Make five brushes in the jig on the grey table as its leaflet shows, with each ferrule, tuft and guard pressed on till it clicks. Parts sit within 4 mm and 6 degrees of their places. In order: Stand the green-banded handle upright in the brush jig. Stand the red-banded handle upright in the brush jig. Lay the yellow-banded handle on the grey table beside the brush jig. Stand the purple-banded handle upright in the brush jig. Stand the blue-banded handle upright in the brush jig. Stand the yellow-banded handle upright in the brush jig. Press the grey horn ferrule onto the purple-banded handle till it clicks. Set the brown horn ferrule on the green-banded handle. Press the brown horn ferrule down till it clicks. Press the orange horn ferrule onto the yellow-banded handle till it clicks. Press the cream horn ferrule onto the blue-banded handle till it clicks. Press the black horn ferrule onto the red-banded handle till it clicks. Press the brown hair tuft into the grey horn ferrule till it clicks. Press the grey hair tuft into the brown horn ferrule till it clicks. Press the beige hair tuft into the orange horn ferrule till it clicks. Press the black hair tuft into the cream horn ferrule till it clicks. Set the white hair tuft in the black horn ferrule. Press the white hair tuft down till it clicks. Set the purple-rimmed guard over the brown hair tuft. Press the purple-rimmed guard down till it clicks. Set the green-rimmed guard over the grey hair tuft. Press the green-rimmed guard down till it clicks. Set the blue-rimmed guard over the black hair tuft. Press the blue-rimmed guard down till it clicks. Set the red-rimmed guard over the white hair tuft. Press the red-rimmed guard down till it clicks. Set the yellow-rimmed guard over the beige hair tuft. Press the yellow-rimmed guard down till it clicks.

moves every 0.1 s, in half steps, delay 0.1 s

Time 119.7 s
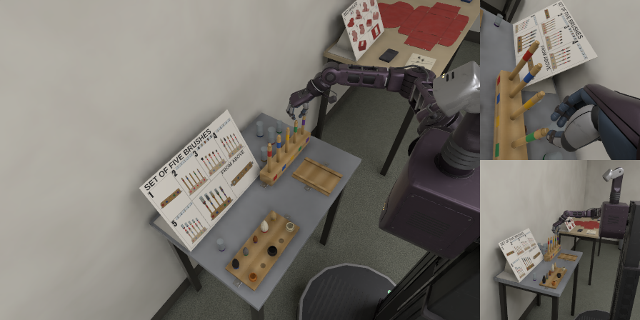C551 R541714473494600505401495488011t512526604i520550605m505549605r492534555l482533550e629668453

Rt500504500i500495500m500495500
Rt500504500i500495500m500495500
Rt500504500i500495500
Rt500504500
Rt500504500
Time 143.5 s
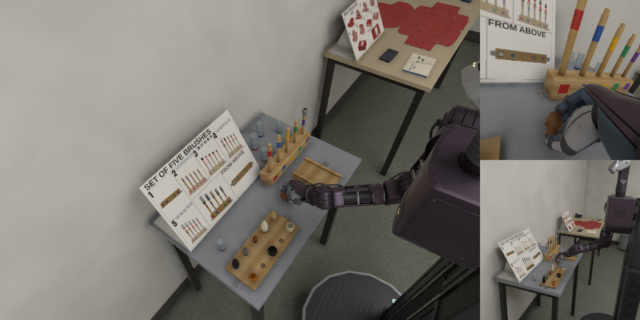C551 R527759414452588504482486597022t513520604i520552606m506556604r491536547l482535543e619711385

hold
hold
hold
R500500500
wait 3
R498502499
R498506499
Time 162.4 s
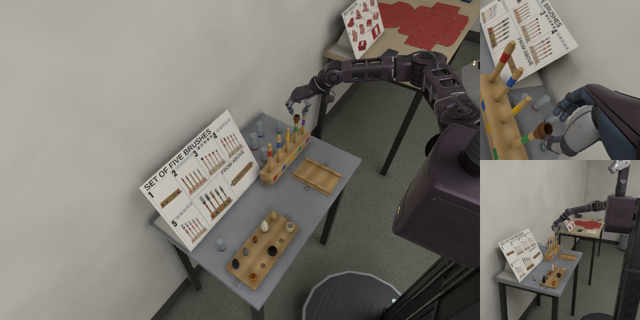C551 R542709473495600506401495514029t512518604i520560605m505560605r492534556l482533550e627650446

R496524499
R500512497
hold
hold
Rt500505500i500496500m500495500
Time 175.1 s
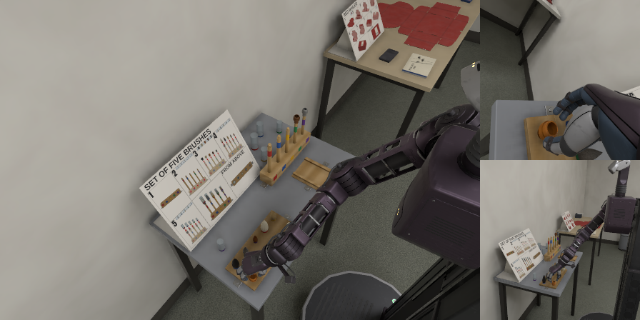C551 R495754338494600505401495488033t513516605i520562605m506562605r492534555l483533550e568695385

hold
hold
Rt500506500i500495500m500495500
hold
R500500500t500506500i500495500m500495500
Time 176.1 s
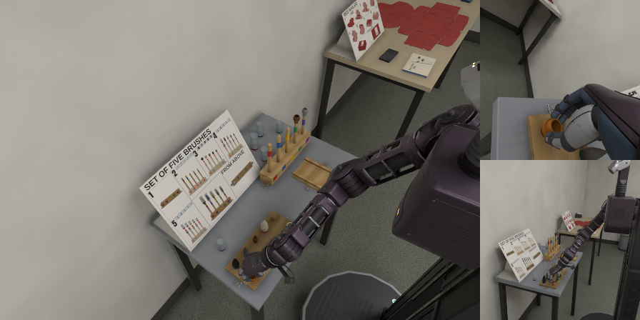C551 R495755339494600505401495488019t513522605i521553606m506554606r492534555l483533550e569695385

Rt501519494i498493498m499493497r500500498l500500498
Rt502523492i498490497m499490496
Rr500500497l501500498
R501488498i498489496m500489495l501500498
R502474501r500500498
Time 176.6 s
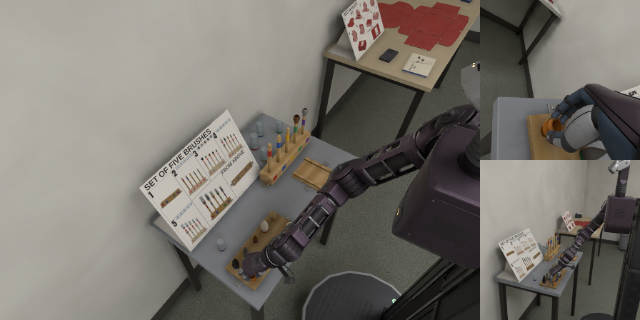C551 R495755339494600505401495488016t513525604i520553606m505554605r492534552l483533548e569695385

R507466518r500500498l500500498
R517466535
R526464559m500490496r499500498l500500498e521490573
R533460579e529484589
R539458596r500500498l500501498
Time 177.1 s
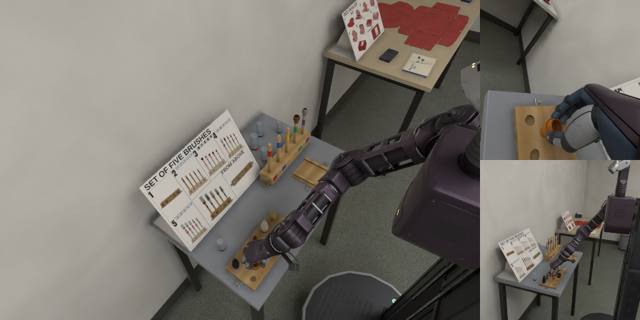C551 R500746349494600505401495488016t513525604i519553605m505554605r492533550l483533545e573693399

R541458600
R541458603
R538460603r500501499l500501499
R537460605e553452586
R537462605
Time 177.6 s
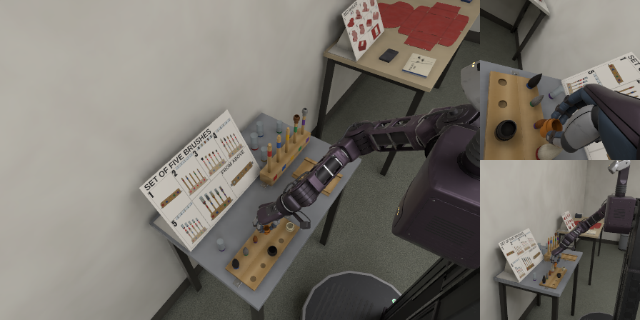C551 R510735376494600505401494488016t513525604i519553605m505554605r492534548l482534543e586685421

R535462603
R535460603r499501499l500501500
R534460605
R531460605
R531460605
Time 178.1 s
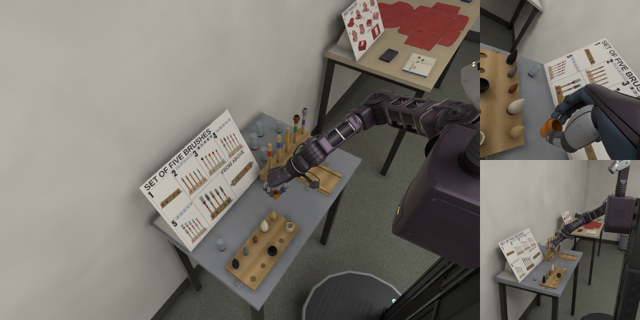C551 R519726403494600505401494488016t513525604i519553605m505554605r491535547l482535543e601672437

R530460604
R529460606
R529462606e547436527
R527462607
R527462607500500497500
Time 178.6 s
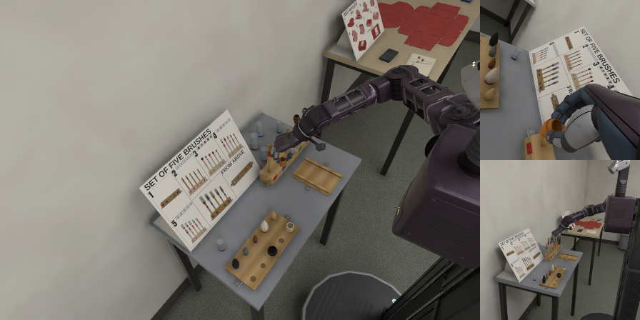C551 R526716430494600505401494488016t513525604i519553605m505554605r491535547l482535543e614656445

R523462607
R523464607
R521470600
R517476588
R511490566
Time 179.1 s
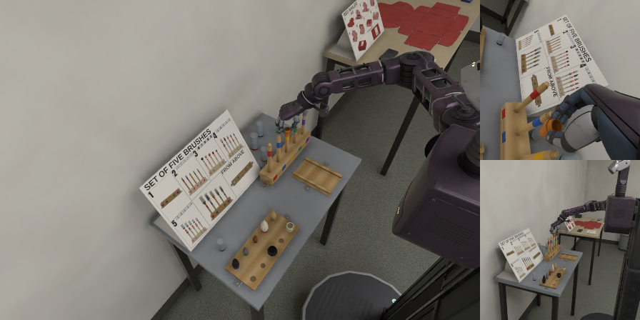C551 R531708456495600504401495488016t513525604i519553605m505554605r491535547l482535543e620650447

R506502542
R504506518
R502502504502500501500
hold
hold
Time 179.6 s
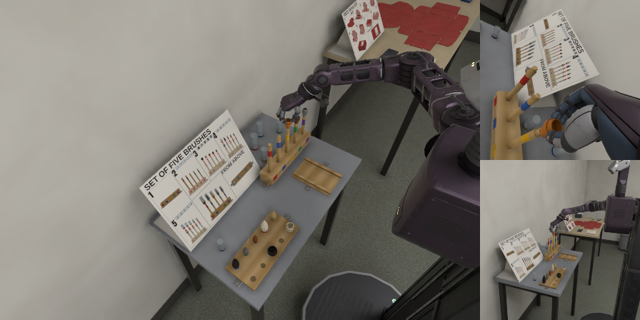C551 R532708462494600505401495488016t513525604i519553605m505554605r491535547l482535543e619650446

hold
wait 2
R499498494
Rt501521492i499489496r500501500
hold
hold
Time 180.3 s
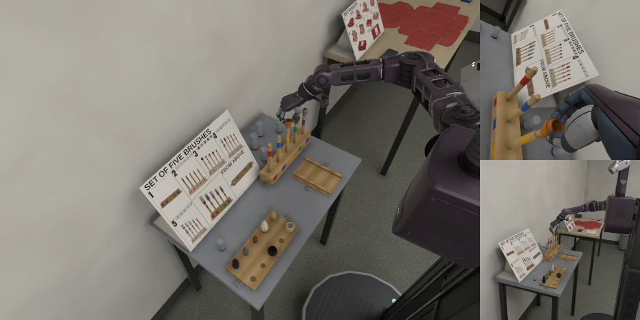C551 R532708462494600505401495488016t512525604i520552605m505554605r491536547l482535543e619650446

R501502496497500500500
R502504494
R502510494499500502500
R501512496
Rt504521493
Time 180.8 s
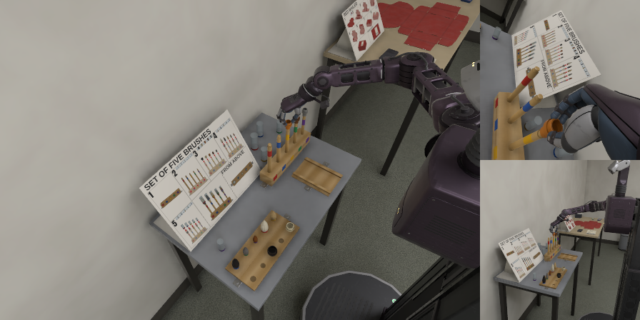C551 R533710461494600504401494488016t511525604i521552605m505554605r491536547l482535543e620651446

R500504497
hold
hold
hold
R500502497t503524491i498488496m499488496
R500506497503500500500t504525490m499488495
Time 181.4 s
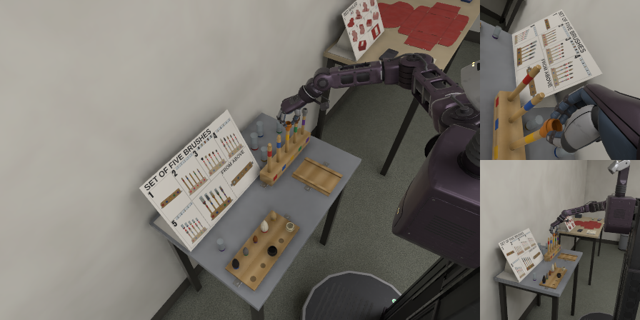C551 R532711461494600504401494488016t512525604i521552605m505554605r491536547l482535543e619651446

R500514497
R502520497i497488495
R502526497
R502532497
R501534498
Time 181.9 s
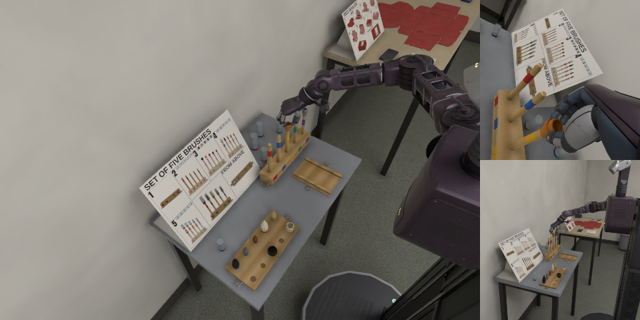C551 R532712461492600505401493488016t512525604i521551605m504554604r491536547l482535543e619652446

R501530498
R500518500
R500504500
R500494500
R501486498
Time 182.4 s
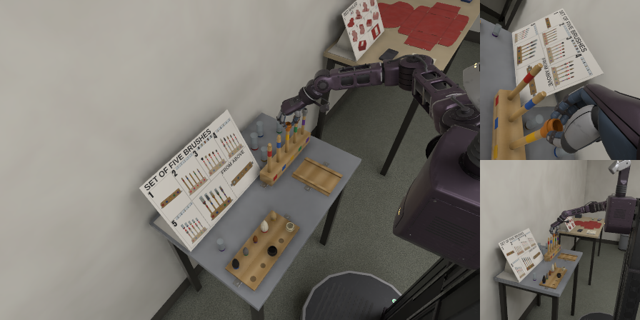C551 R532712461494600505401494488015t512525604i521552605m504554605r491536547l482535543e619652446

R500486497
Rt502518494i498492498m501492497
hold
Rt501518494
Ri498491497
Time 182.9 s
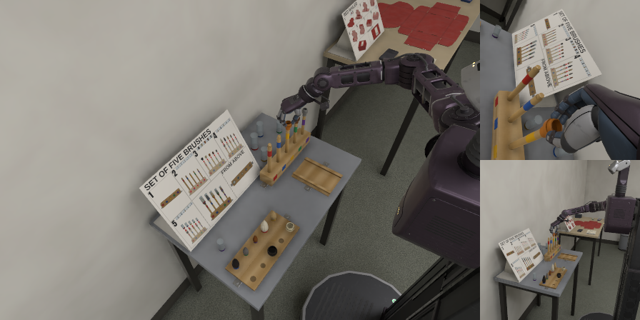C551 R532710461494600505401494488016t513525604i520552605m505554605r491536547l482535543e620651446

R501500498
R502504497
R501508496t501511497i499495498m500495498
R500506497t500501500i500499500m500499500
R500504497t500498500i500502500m500502500
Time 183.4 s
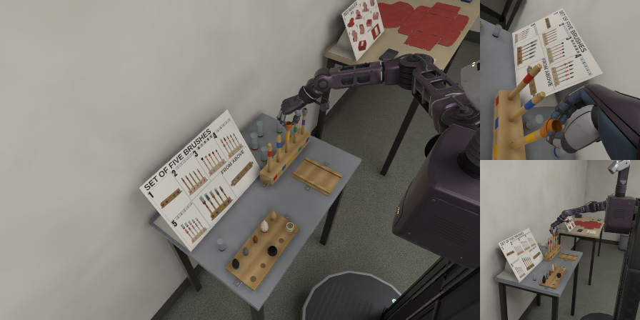C551 R533712461494600505401494488017t512524604i520552605m505554605r491536547l482535543e620652446

R500500497t500496500i500504500m500504500
R501494496t500499500i500502500m500501500
R502480494t500498500i500503500m500503500e506486502
R503476482t501494500i500508500m500506500r500499503l500499501e510482503
R503486462l501498503
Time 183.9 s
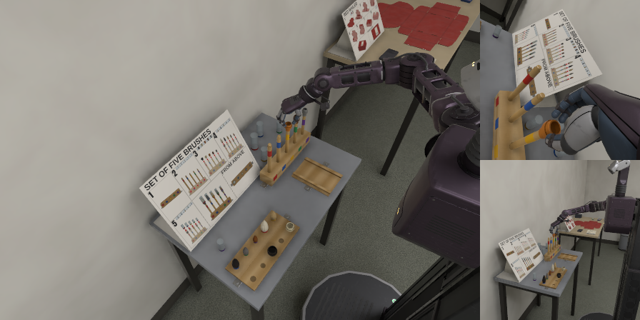C551 R533709460494600505401494488026t512520605i520557605m505559605r491536548l482535543e620650446

R504506438r500497504l501497504
R503522415r500499504l500499504
R502534400r500499504
R501542391r500501503l500500502
R499548387r500500502
